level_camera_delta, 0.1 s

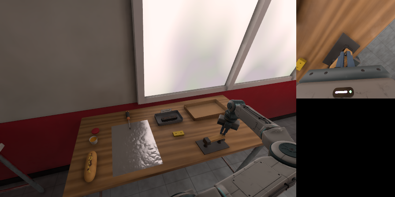R 499 669 554, -1 100 -3, 85 -1 -53, 9. Base. Camera 768, 0 57 82, 100 0 0

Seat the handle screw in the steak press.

R500501500500500500491
